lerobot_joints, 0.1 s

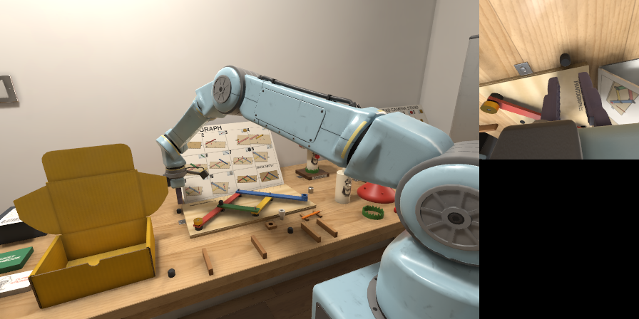R joints 70 67 11 58 -30 66 -75, 346 -613 53, 0 0 -100, -2 -100 0, 24. Torso joints 510. Base. Camera 377 144 403, -30 -91 -29, -94 33 -5
{"j1.pos": 69.8, "j2.pos": 67.0, "j3.pos": 11.1, "j4.pos": 58.0, "j5.pos": -30.3, "j6.pos": 65.8, "j7.pos": -75.4, "grip.pos": 33, "t1.pos": 510.5, "forward.pos": 0.0, "left.pos": 0.0, "turn_left.pos": 0.0}

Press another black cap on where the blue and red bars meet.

{"j1.pos": 69.8, "j2.pos": 67.1, "j3.pos": 11.1, "j4.pos": 57.9, "j5.pos": -30.4, "j6.pos": 65.8, "j7.pos": -75.8, "grip.pos": 33, "t1.pos": 510.5, "forward.pos": 0.0, "left.pos": 0.0, "turn_left.pos": 0.0}
